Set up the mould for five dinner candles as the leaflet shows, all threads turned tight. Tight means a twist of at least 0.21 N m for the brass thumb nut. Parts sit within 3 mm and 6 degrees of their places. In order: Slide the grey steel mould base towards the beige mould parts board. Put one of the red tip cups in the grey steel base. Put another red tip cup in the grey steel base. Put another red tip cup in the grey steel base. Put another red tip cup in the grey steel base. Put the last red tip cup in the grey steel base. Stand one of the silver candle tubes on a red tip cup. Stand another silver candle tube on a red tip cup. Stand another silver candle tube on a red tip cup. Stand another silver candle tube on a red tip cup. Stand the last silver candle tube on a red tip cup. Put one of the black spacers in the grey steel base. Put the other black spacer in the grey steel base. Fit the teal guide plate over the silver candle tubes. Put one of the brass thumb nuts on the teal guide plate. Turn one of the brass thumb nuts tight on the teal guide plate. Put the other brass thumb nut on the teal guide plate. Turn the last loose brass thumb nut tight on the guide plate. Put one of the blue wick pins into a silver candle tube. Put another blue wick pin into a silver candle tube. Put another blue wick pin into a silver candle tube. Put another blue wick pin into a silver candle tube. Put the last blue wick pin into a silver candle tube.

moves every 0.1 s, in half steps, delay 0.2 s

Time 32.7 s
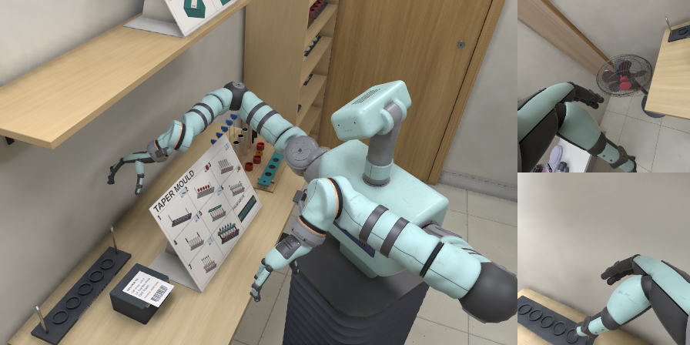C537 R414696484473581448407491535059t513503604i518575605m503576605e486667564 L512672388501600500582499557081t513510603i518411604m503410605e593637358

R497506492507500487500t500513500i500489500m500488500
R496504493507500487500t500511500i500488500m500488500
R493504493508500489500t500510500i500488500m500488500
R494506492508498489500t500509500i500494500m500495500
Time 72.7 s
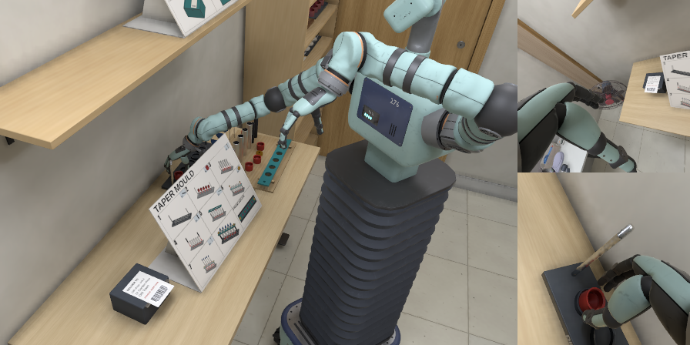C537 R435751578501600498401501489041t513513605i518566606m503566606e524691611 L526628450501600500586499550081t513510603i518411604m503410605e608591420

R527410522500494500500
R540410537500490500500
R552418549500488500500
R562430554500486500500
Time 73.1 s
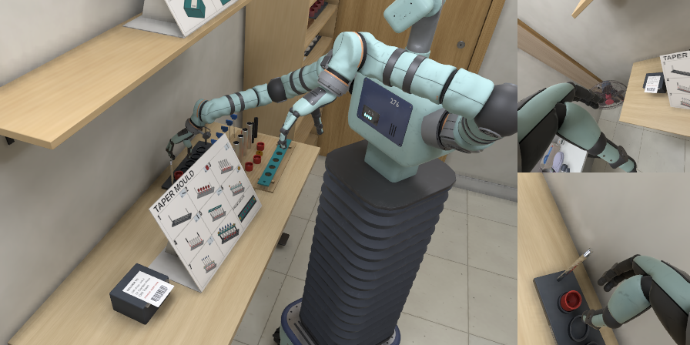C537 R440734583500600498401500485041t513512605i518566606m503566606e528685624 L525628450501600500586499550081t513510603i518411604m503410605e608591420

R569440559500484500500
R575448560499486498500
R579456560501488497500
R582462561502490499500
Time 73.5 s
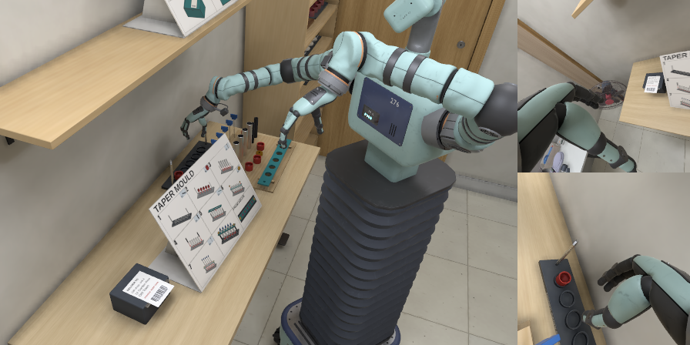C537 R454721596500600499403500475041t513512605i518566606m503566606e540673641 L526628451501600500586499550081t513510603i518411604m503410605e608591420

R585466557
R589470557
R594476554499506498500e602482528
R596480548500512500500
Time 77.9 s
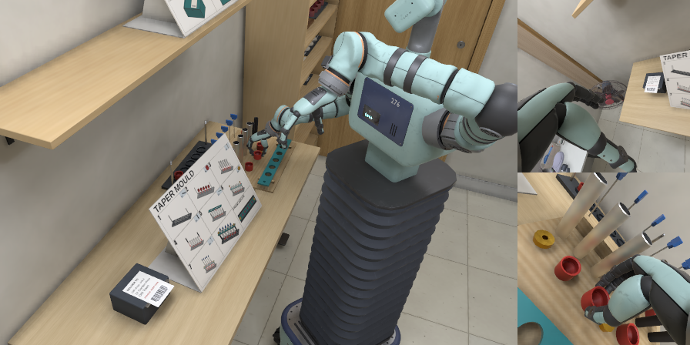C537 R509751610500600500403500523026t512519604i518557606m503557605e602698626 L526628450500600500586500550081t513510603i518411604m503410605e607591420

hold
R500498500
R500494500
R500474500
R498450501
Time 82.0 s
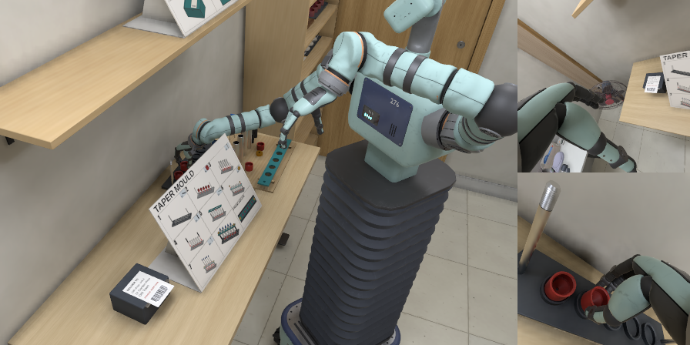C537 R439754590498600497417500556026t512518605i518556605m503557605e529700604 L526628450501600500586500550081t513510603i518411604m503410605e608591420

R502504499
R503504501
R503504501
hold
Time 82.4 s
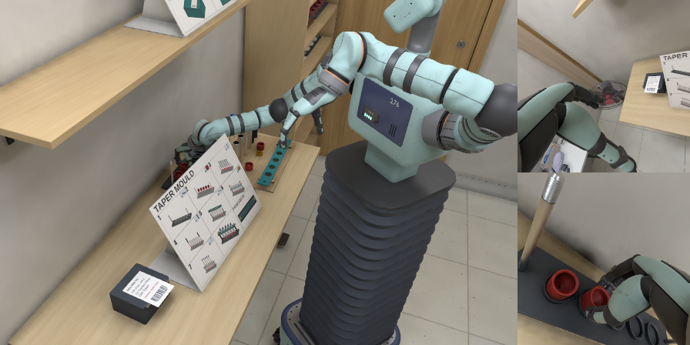C537 R439756590499600496417501555026t512519604i518556605m503557605e529700603 L526628450501600500586499550081t513510603i518411604m503410605e608591420

R502498499
hold
hold
hold
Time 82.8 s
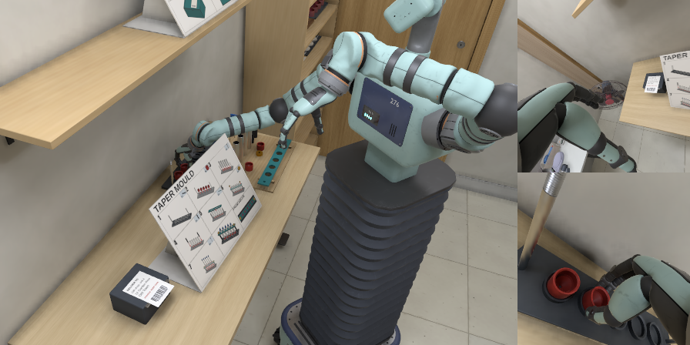C537 R439757590499600496417501555026t512519604i518556605m504557606e528700603 L526628450501600500586499550081t513510603i518411604m503410605e608591420

hold
R503496501
hold
R503496501
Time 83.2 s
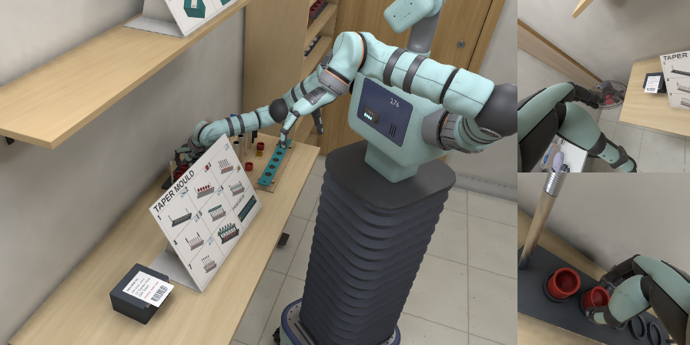C537 R439757590499600496417501555026t512519604i518556605m504557606e528700603 L526628450501600500586500550081t513510603i518411604m503410605e608591420

hold
hold
Rt502511498i500492498m500496499
Rt501504500i500497500m500499500
Rt500499500i500501500m500501500
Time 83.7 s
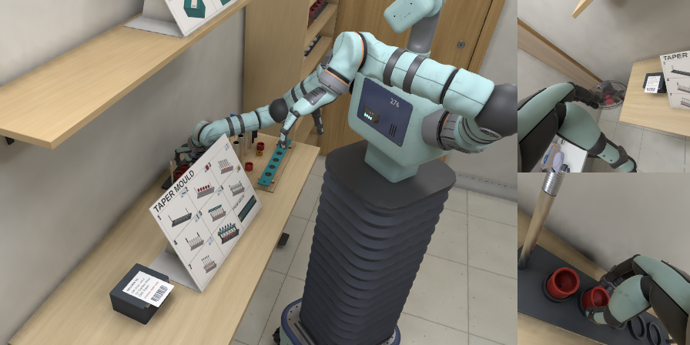C537 R439757590499600496417501556026t512518604i518556605m504557606e528700603 L526628450501600500586499550081t513510603i518411604m503410605e608591420

Rt500499500i500501500m500502500
Rt500499500i500502500m500502500
Rt500498500i500502500m500503500
Rt500495500i500508500m500507500
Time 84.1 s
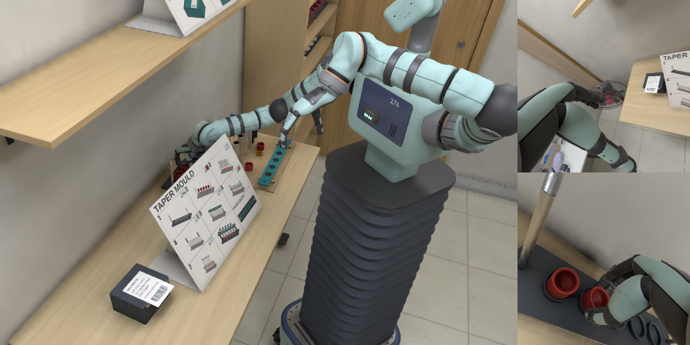C537 R439757590499600496417501556030t512516605i518558606m503559606e528700603 L526628450501600500586499550081t513510603i518411604m503410605e608591420

Ri500507500m500506500
Rt501498500
hold
R502494499
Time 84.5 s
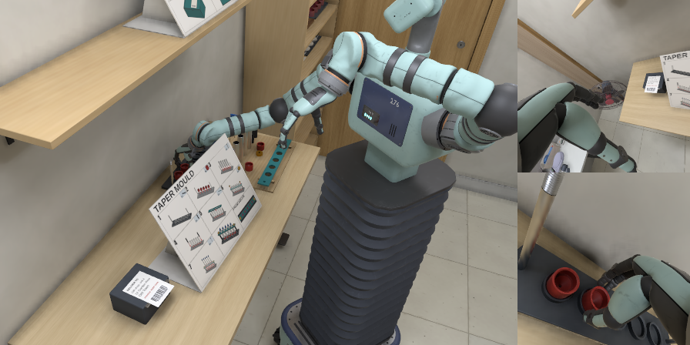C537 R439757590499600496417501556041t512512605i518565606m503565606e528700603 L526628450501600500586500550081t513510603i518411604m503410605e608591420

R503478501
R504460500
R511438498500504500500
R517420497500506500500
R535414496500510500500
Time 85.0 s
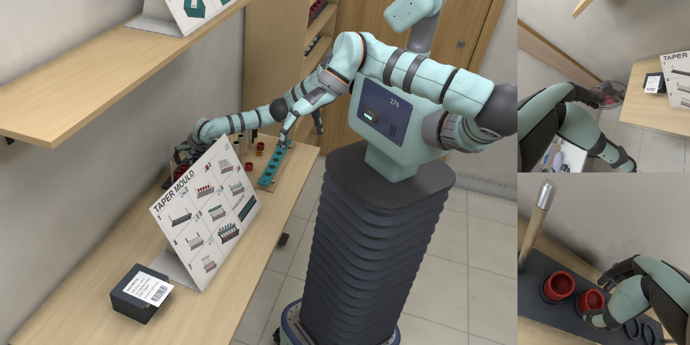C537 R439751590499600496417501556040t513513605i518566606m503566606e530700605 L526628450501600500586499550081t513510603i518411604m503410605e608591420

R551412496502516499500e523516500
R562416496502518499500
R571422495502518499500
R580430497502520499500
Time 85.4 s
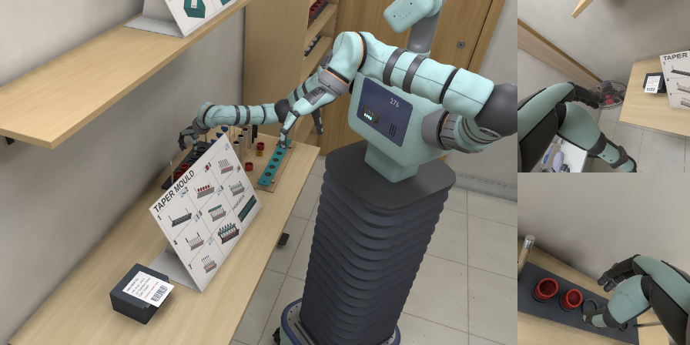C537 R447733590498600497423501563040t513513605i518566606m503566606e535703605 L526628450501600500586499550081t513510603i518411604m503410605e608591420

R585436499503520498500
R592446502502522496500
R597456503501522497500
R599470507502522496500e554526434
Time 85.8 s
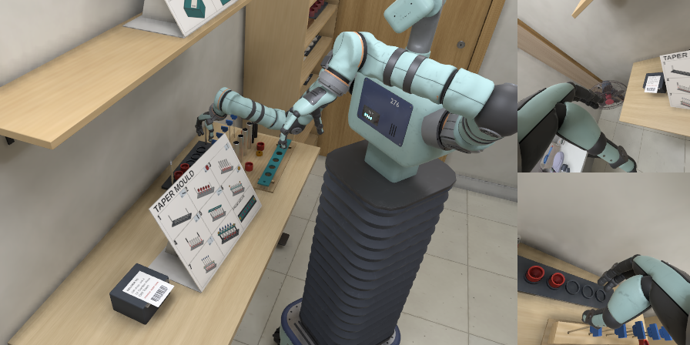C537 R465718589498600498433500574040t513513605i518566606m503566606e544711594 L526628450501600500586499550081t513510603i518411604m503410605e608591420

R602486512502522496500e562522447
R595512516502522496500e574520475
R583538519502520496500e583516503
R563562521501520497500e583508528
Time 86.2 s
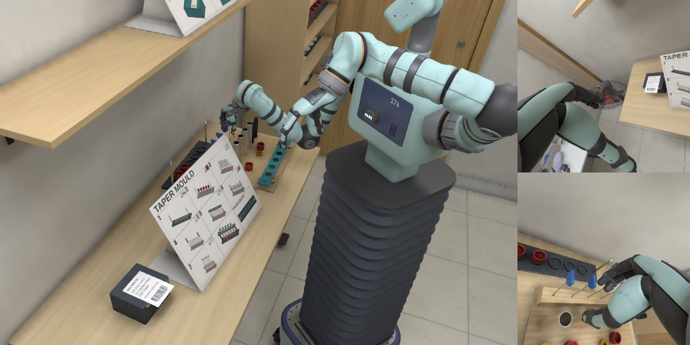C537 R486713592498600498446500584040t513513605i518566606m503566606e559717584 L526628450501600500586499550081t513510603i518411604m503410605e607591420

R545584522501520497500e576502546
R529594518501520497500e558496547
R517596513500518500500e541494538
R511592510500516500500e526494529
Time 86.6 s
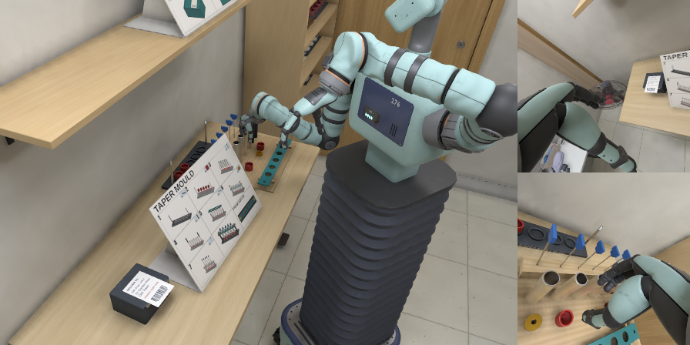C537 R499729596499600500459500591040t513513605i518566606m503566606e575717593 L526628450500600500586500550081t513510603i518411604m503410605e607591420

R506584506500514500500e511496523
R504564502500510500500e501494525
R503544501e494494529
R503522501497502499500e495496519
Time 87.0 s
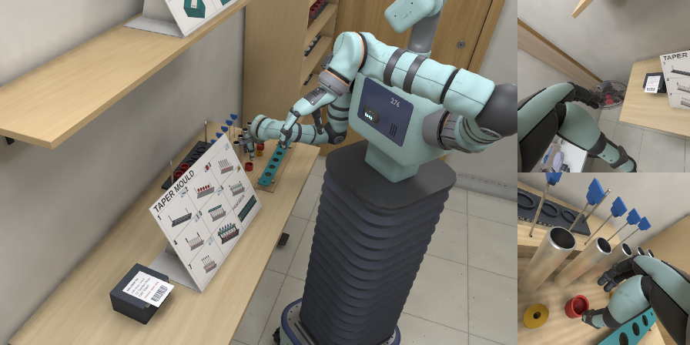C537 R500750598500600501470499596040t513513605i518566606m503566606e578716599 L526628450501600500586499550081t513510603i518411604m503410605e607591420

hold
R503496501500500500500
hold
R502498499
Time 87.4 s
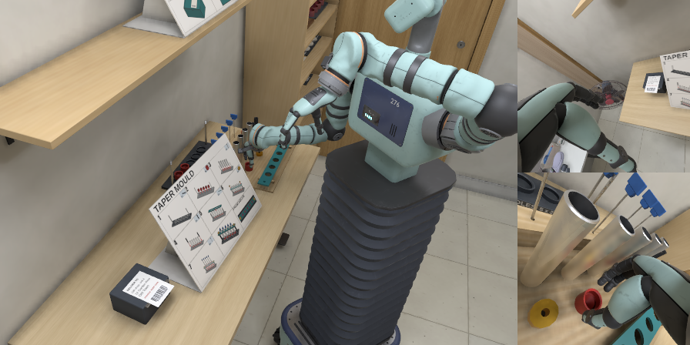C537 R501754598500600500472500596040t513513605i518566606m503566606e578716601 L526628450500600500586500550081t513510603i518411604m503410605e607591420

R500504500
R500508500
R500510500
R500510500t500504500i500496500m500496500
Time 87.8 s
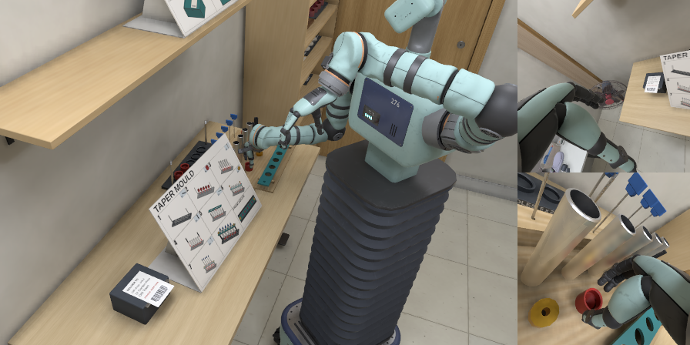C537 R501755598500600500472500596040t513513605i518566606m503566606e577716602 L526628450500600500586500550081t513510603i518411604m503410605e607591420

R503506501t500506500i500494500m500494500
R503502501t500506500i500494500
Rt500505500i500493500m500494500
Rt500505500i500493500m500494500
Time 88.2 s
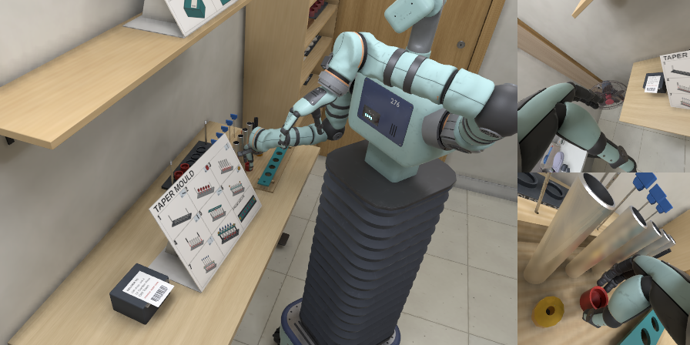C537 R500758598500600500472500596032t513517605i518562606m503562606e577715602 L526628450501600500586499550081t513510603i518411604m503410605e607591420

Rt500499500i500498500m500494500
R502496499t500504499i500496499m500499499
R502486499t501511498i499494498m500498499
R503472501t501517496i499491497m500498498
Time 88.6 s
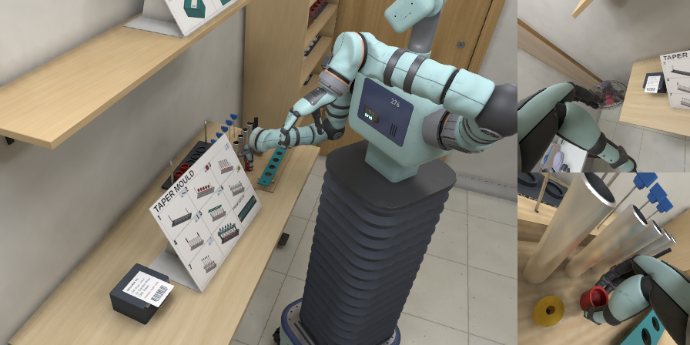C537 R500758598500600500472500596028t513516605i518558606m503557606e577715602 L526628450501600500586500550081t513510603i518411604m503410605e607591420

R503462501i499491497m500496498
R502460499t501516496i500489497m500495498
R501474502e497500499
R501490502e498498508
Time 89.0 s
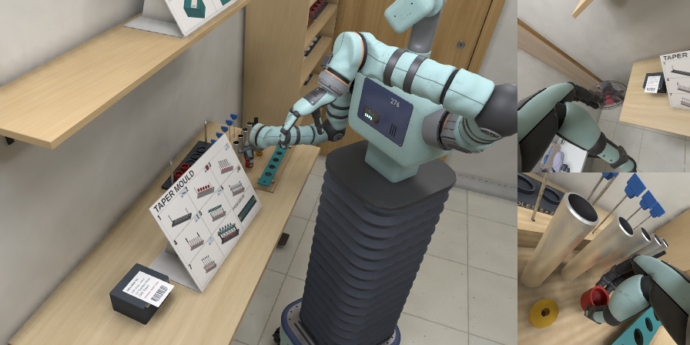C537 R501752598500600500472500596026t513519604i518558605m503558605e578716599 L526628450501600500586499550081t513510603i518411604m503410605e607591420

Re499498503
hold
hold
hold
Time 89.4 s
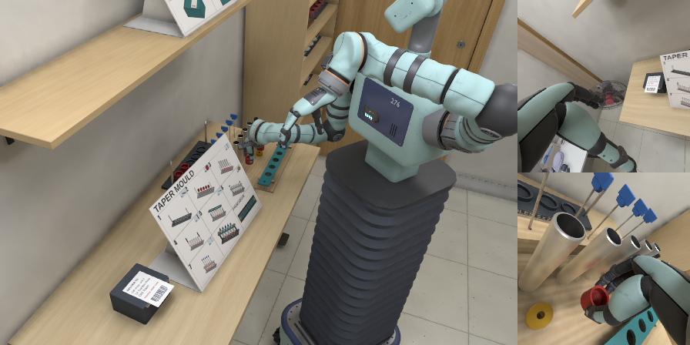C537 R500750598500600500472500596026t513519604i519557605m503557605e577716600 L526628450501600500586500550081t513510603i518411604m503410605e607591420

hold
R502498499
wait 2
R501474502501492502500
R501448502501484502500
R499424505500478500500
